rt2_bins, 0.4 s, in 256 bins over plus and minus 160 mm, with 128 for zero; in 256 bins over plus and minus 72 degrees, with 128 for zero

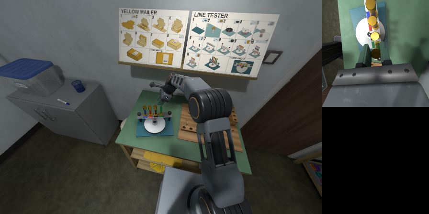R 535 308 233, -13 43 -89, 96 28 -1, 25. Base. Camera 17 184 774, 65 15 -74, 22 -98 0

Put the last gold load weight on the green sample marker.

0 128 127 119 136 130 128 195 128 128 128
